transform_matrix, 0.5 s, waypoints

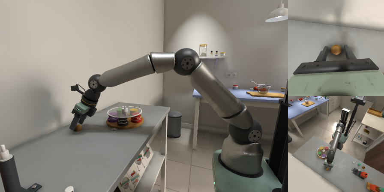R 739 212 29, 52 12 -85, 23 -97 0, 54. Base. Camera 228 657 288, 36 -91 -21, -93 -37 -1
matrix: 0.826 0.227 0.516 0.739 0.193 -0.974 0.119 0.212 0.529 0.001 -0.848 0.029; gripper: 0.054
base: 0.000 0.000 0.000

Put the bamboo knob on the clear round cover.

matrix: 0.826 0.226 0.516 0.739 0.193 -0.974 0.119 0.211 0.530 0.001 -0.848 0.019; gripper: 0.027
